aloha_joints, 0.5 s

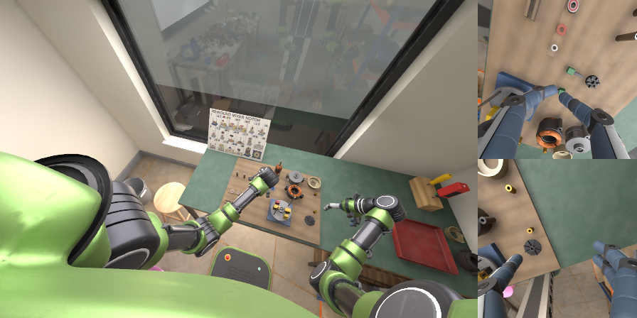R joints 33 6 97 40 -111 85, 455 -387 158, -1 -3 -100, -26 -96 3, 108, tips 0 -63 145, 12 62 146, -12 62 146. L joints -31 8 90 -28 -71 -123, 515 -1 122, -1 -10 -100, 94 35 -4, 27, tips 0 11 146, 12 -9 146, -12 -57 147. Torso joints 816. Base. Camera 103 19 961, 54 17 -82, 29 -96 0
[-0.547, 0.132, 1.569, -0.482, -1.236, -2.155, 0.21, 0.000, 0.011, 0.146, 0.012, -0.009, 0.146, -0.012, -0.057, 0.147, 0.568, 0.111, 1.701, 0.690, -1.943, 1.483, 0.85, 0.000, -0.063, 0.145, 0.012, 0.062, 0.146, -0.012, 0.062, 0.146, 0.816, 0.000, 0.000, 0.000]

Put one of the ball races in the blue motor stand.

[-0.305, -0.066, 1.678, -0.405, -1.070, -2.320, 0.21, 0.000, 0.011, 0.146, 0.012, -0.009, 0.147, -0.012, -0.057, 0.147, 0.568, 0.112, 1.700, 0.689, -1.942, 1.483, 0.86, 0.000, -0.063, 0.146, 0.012, 0.062, 0.147, -0.012, 0.062, 0.147, 0.816, 0.000, 0.000, 0.000]
